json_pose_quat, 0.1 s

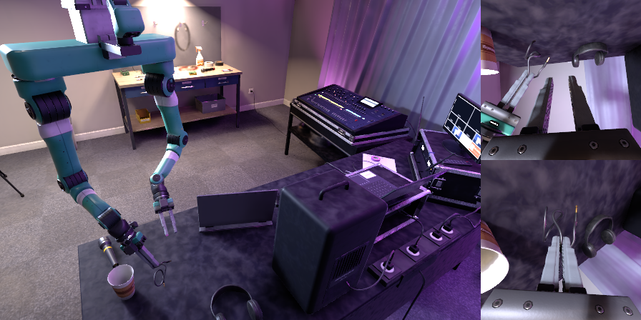R 328 -100 130, 53 30 -80, 49 66 57, 4. L 255 22 162, 83 -29 -47, 33 94 0, 24. Base. Camera 1018 -356 1007, -60 61 -52, 70 71 2
{"right": {"position": [0.328, -0.100, 0.130], "rotation": [0.204, 0.334, 0.887, 0.244], "gripper": 0.004}, "left": {"position": [0.255, 0.022, 0.162], "rotation": [0.507, 0.146, 0.845, -0.086], "gripper": 0.024}, "base": [0.000, 0.000, 0.000]}

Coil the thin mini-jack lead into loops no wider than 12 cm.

{"right": {"gripper": 0.000}, "left": {"position": [0.256, 0.021, 0.162], "rotation": [0.508, 0.153, 0.844, -0.082]}}
